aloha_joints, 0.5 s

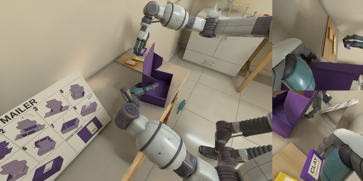R joints 88 42 -44 77 89 -82 -60, 840 -272 930, 12 -3 -99, 14 99 -1, 77, tips 22 9 153, 30 109 154, 6 104 154. L joints 60 25 -21 86 97 -82 55, 719 43 910, -53 -85 1, -67 42 61, 119, tips 22 14 152, 30 -129 154, 6 -130 155. Torso joints 417. Base. Camera 640 544 1416, 18 -65 -74, -96 -29 2
[1.045, 0.430, -0.361, 1.501, 1.701, -1.427, 0.952, 1.00, 0.022, 0.014, 0.152, 0.030, -0.129, 0.154, 0.006, -0.130, 0.155, 1.527, 0.734, -0.765, 1.351, 1.562, -1.427, -1.052, 0.65, 0.022, 0.009, 0.153, 0.030, 0.109, 0.154, 0.006, 0.104, 0.154, 0.417, 0.000, 0.000, 0.000]

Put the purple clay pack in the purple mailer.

[1.045, 0.430, -0.361, 1.504, 1.700, -1.426, 0.954, 1.00, 0.022, 0.014, 0.152, 0.030, -0.129, 0.154, 0.006, -0.130, 0.155, 1.410, 0.864, -0.741, 1.688, 1.643, -1.428, -0.909, 0.52, 0.023, 0.025, 0.153, 0.029, 0.097, 0.154, 0.006, 0.101, 0.154, 0.417, 0.000, 0.000, 0.000]
